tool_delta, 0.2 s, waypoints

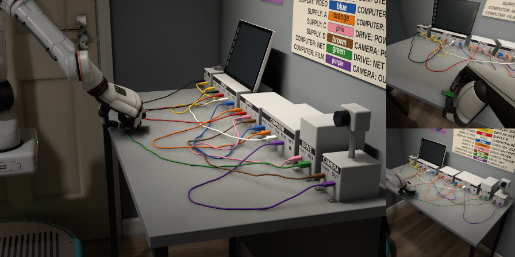R -231 527 1641, -13 91 40, 96 3 27, 9, tips 25 45 155, 25 89 157, 9 62 105, -14 57 94, -30 56 85. Base. Camera 1327, 0 31 95, 100 1 0

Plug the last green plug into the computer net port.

R498500504500500500501t500500500i500500500m500500499r500500500l500500500 B500500500
